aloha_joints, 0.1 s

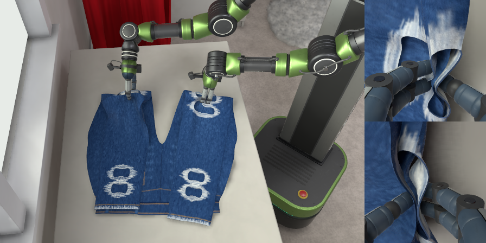R joints 53 30 53 56 -83 84, 522 -593 45, 22 14 -96, -79 -56 -27, 1, tips 0 -21 143, 12 -2 145, -12 -2 143. L joints -62 39 41 31 -72 88, 357 -348 40, 21 0 -98, -79 -59 -17, 0, tips 0 17 143, 12 2 145, -12 1 144. Torso joints 631. Camera 1205 180 1197, -49 -36 -79, -62 78 2
[-1.075, 0.681, 0.722, 0.536, -1.254, 1.530, 0.00, 0.000, 0.017, 0.143, 0.012, 0.002, 0.145, -0.012, 0.001, 0.144, 0.922, 0.520, 0.917, 0.976, -1.457, 1.469, 0.01, 0.000, -0.021, 0.143, 0.012, -0.002, 0.145, -0.012, -0.002, 0.143, 0.631]

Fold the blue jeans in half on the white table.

[-1.077, 0.702, 0.659, 0.570, -1.224, 1.494, 0.00, 0.000, -0.008, 0.130, 0.012, 0.022, 0.132, -0.012, 0.021, 0.132, 0.930, 0.535, 0.874, 0.964, -1.452, 1.449, 0.00, 0.000, 0.005, 0.131, 0.012, -0.023, 0.131, -0.012, -0.019, 0.133, 0.631]
